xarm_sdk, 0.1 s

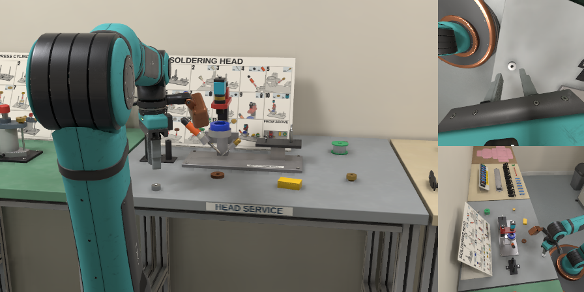R 384 180 74, 0 -1 -100, 64 77 0, 36. Camera -568 -568 468, 82 49 -28, 51 -86 0
arm.set_servo_cartesian([384.2, 179.6, 74.1, -179.8, 0.2, 140.1])
arm.set_gripper_position(274)

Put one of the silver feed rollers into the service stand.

arm.set_servo_cartesian([385.9, 178.8, 57.4, -179.9, 0.0, 140.1])
